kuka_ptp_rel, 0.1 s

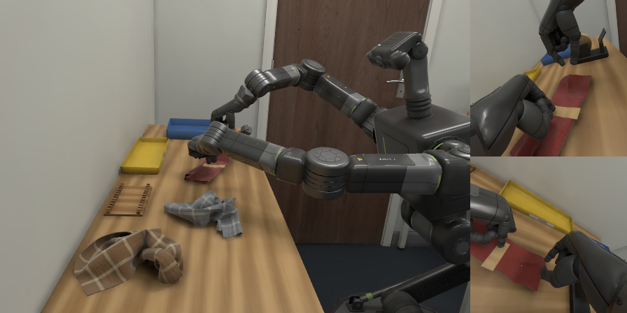R joints 143 45 -117 98 -103 70 -108, 641 -250 883, 4 0 -100, 96 -29 4, 5, tips 15 32 124, 16 61 126, 7 43 74, -10 40 66, -21 39 59. L joints 105 2 -80 44 125 -47 -37, 683 -155 831, -7 -46 -88, -41 82 -40, 0, tips 21 -44 80, 17 -47 124, 6 -44 75, -10 -40 66, -22 -38 60. Torso joints 99. Base. Camera 710 983 1231, -9 -94 -32, -100 8 6

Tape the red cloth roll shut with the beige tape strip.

L: PTP_REL {A1 -0.14, A2 0.42, A3 -0.10, A4 0.78, A5 -0.18, A6 0.30, A7 0.30}
